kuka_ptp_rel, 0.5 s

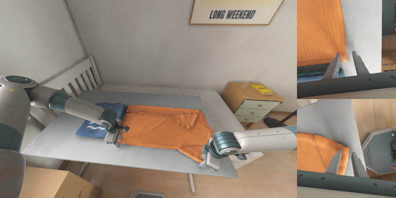R joints 87 58 -123 142 56 -72 25, 366 -282 24, 6 -3 -100, -91 40 -7, 35. L joints 94 45 -126 132 65 -64 2, 432 228 23, 4 -1 -100, -100 0 -4, 40. Torso joints 666. Base. Camera 139 8 660, 76 7 -65, 9 -100 0

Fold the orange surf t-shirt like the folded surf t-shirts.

R: PTP_REL {A1 -0.37, A2 0.01, A3 -0.04, A4 -0.20, A5 -0.38, A6 0.13, A7 -0.03}
L: PTP_REL {A1 -0.41, A2 -0.03, A3 -0.04, A4 -0.23, A5 -0.39, A6 0.11, A7 0.02}
